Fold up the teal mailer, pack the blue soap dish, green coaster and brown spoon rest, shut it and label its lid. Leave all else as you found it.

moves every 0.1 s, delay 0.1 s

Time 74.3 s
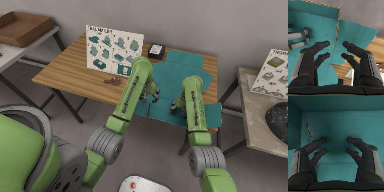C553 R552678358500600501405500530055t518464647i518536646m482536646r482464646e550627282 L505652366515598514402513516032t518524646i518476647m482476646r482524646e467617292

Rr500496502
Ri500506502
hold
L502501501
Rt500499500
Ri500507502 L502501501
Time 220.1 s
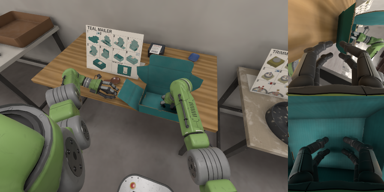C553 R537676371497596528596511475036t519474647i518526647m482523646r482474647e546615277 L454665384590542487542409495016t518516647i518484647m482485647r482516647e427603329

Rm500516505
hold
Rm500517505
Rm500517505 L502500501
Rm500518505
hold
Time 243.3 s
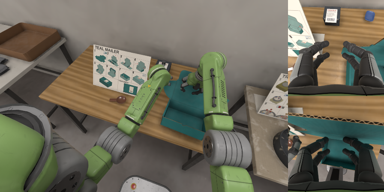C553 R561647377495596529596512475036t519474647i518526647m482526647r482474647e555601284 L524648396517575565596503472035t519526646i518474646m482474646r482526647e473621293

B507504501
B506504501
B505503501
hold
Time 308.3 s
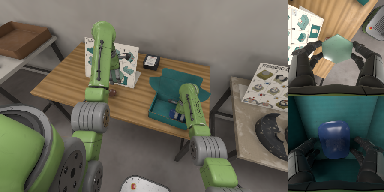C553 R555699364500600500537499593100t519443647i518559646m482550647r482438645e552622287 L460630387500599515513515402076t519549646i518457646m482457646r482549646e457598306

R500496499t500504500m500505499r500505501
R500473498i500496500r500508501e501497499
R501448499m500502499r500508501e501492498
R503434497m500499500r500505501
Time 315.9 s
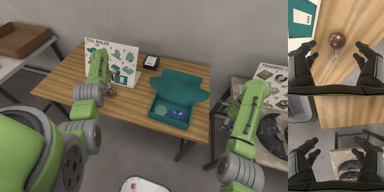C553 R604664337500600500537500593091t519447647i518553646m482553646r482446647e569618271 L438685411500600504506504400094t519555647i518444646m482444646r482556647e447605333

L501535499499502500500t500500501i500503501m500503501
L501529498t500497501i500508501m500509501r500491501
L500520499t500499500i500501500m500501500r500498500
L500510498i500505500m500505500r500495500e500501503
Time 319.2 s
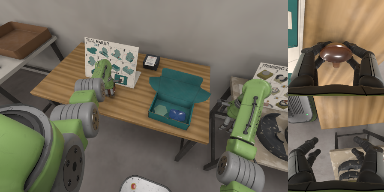C553 R604663337500600500537500593091t519447647i518553646m482553646r482446647e569618270 L438698411500600503504503400032t519528645i518480644m482477645r482523644e447605338

Lt500519502i500474502m500478502r500522502
Lt500519501i500471500m500478501r500522501
Lt500515500i500473498m500482500r500518500
Lt500508500i500487500
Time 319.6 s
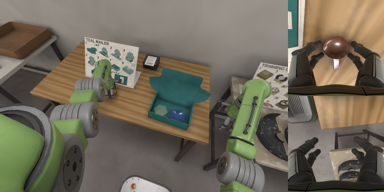C553 R604663337500600500537500593091t519447647i518553646m482553646r482446647e569618270 L438698411500600503504503400088t519551647i518447646m482452647r482548647e447604338

Li500498501
Li500504501m500498500r500502500
hold
hold
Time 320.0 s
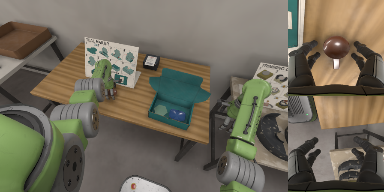C553 R604663337500600500537500593091t519447647i518553646m482553646r482446647e569618270 L438698411500600503504503400092t519554647i518445647m482446646r482554646e447605338

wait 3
L502498498t500497500i500503500m500503500r500496500
L504498497499500500500t500495500i500505500m500505500r500495500
L505497497498500500500t500499499i500502500m500503500r500497500
L504496496t500496500i500508501m500508501r500493501
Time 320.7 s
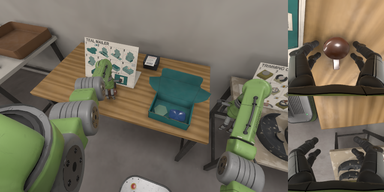C553 R604663337500600500537500593091t519447647i518553646m482553646r482446647e569618270 L440698411500600502504502400085t519550647i518449646m482450646r482550646e447602340

Lt500499500i500502500m500501500r500499500
Li500506500m500506500r500494500
Li500499500m500498500r500502500
Lt500497500i500504500m500505500r500495500
L501498497t500491500i500509500m500510500r500490500
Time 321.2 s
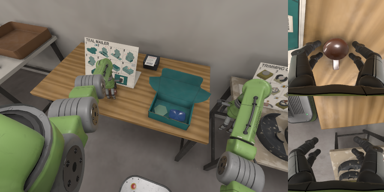C553 R604663337500600500537500593091t519447647i518553646m482553646r482446647e569618270 L440698411500600501504501400079t519549647i518453647m482454647r482546647e447602340

Lt500488500i500512500m500512500r500488500
Lt500490500i500512500m500512500r500488500
Lt500490500i500505500m500499500r500500499
Lt500495500i500500499r500501500
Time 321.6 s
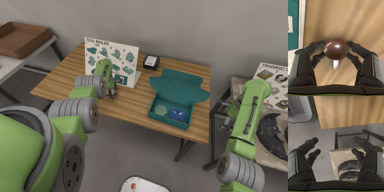C553 R604663337500600500537500593091t519447647i518553646m482553646r482446647e569618270 L440698411500600501504501400057t519536647i518464647m482462647r482539647e447602340

Lt500498499i500505499m500505499r500495499
Lt500496499i500512498m500513498r500490499
Lt500493498i500517497m500518497r500485498
Lt500492499i500515498m500515498
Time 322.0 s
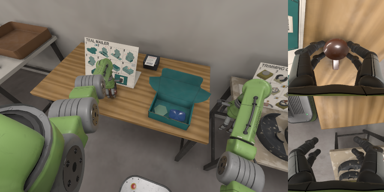C553 R604663337500600500537500593091t519447647i518553646m482553646r482446647e569618270 L440698411500600501504501400055t519536647i518465646m482463646r482538646e447602340

Li500513498
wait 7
L500490497e501512494
L500481497
L500477496
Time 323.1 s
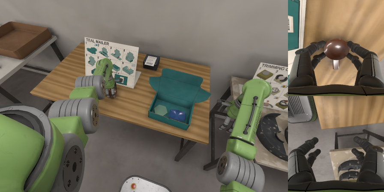C553 R604664337500600500537500593091t519447647i518553646m482553646r482446647e569618270 L440696411500600501504501400054t519536647i518466646m482463647r482538646e448607336

L501479496
L501486498
hold
hold
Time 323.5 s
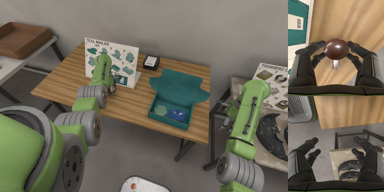C553 R604664337500600500537500593091t519447647i518553646m482553646r482446647e569619270 L440690411500600502504502400054t519536647i518466646m482464647r482538646e448610334

hold
L513496492499515500500
L526493485499530500500
R501499498 L532492482500537500500
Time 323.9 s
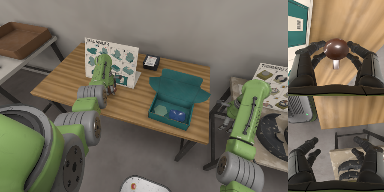C553 R604664337500600500537500593091t519447647i518553646m482553646r482446647e569619270 L444689409500600501490501401054t519536647i518466646m482464647r482538646e451613331

L532491483500538499500
L531491484499537499500
L531491485499537499500
L530490484499537499500
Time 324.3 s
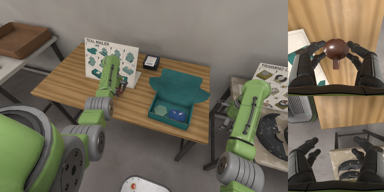C553 R604664337500600500537500593091t519447647i518553646m482553646r482446647e568619271 L457686403501600500440501420054t519536647i518466646m482464647r482538646e456620324

L529490484499537500500
L530490484500538500500
L531490484500538499500
L530490483499537499500
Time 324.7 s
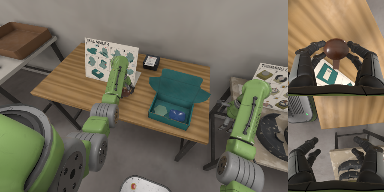C553 R604664337500600500537500593091t519447647i518553646m482553646r482446647e569619270 L469682396501600500407501464054t519536647i518466646m482464647r482538646e461623319

L529491483499537499500
L530492484500537499500
L531494484500537499500
L531494483500537500500
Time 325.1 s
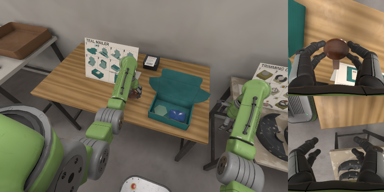C553 R604664337500600500537500593091t519447647i518553646m482553646r482446647e569619270 L482679390502600499402502518054t519536647i518466646m482464647r482538646e466625314

L530494484500537500500
L530496484500537499500
L531496485500537499500
L532497485500537499500
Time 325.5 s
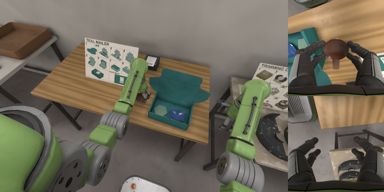C553 R604664337500600500537500593091t519447647i518553646m482553646r482446647e568619271 L495677383501600498425502566054t519536647i518466646m482464647r482538646e471626311

L532497486501536499500
L532496487501536500500
L533495488501537500500
L534495489500537499500
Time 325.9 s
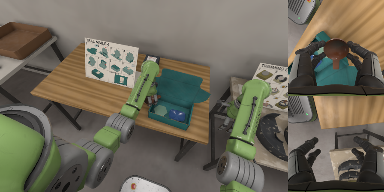C553 R604664337500600500537500593091t519447647i518553646m482553646r482446647e568619271 L509676378500600499470501595054t519536647i518466646m482464647r482538646e477626310

L534495490500537499500
L534493491501537500500
L531497491501534500500
L519513494501522500500
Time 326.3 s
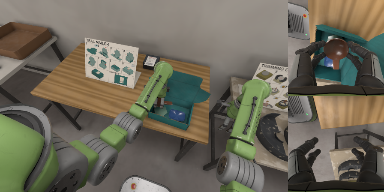C553 R604664337500600500537500593091t519447647i518553646m482553646r482446647e568619270 L524674374500600499524501597054t519536647i518466646m482464647r482538646e484625310

L507530498
L499540499
L498540499
L498531499
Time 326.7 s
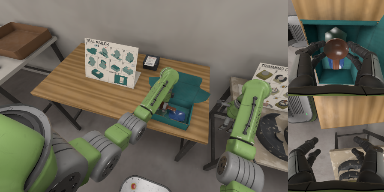C553 R604664337500600500537500593091t519447647i518553646m482553646r482446647e568619271 L527687373499600499537501593054t519536647i518466646m482464647r482538647e485627309

L498520499
L498509499
hold
hold
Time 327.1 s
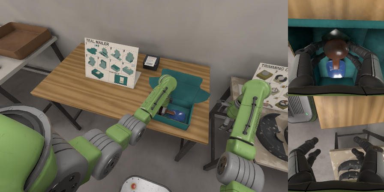C553 R604664337500600500537500593091t519447647i518553646m482553646r482446647e568619270 L527695373499600500537500593054t519536647i518466646m482464647r482538647e485628309

hold
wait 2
L499500500
L498500500
hold
